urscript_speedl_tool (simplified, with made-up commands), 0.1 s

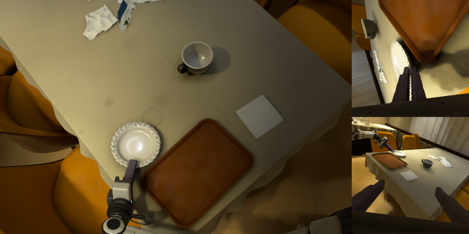R 637 998 441, -92 35 15, 13 -9 99, 128. L -180 1211 347, 8 52 85, -5 85 -52, 5. Camera 1235, -4 92 39, 100 4 0

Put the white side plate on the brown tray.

right: speedl(in_tool([0.000, 0.000, 0.000, 0.00, 0.00, 0.00]), a=5)
right: rq_move(0)
left: speedl(in_tool([-0.001, -0.030, -0.018, 0.00, 0.00, 0.00]), a=5)
left: rq_move(255)
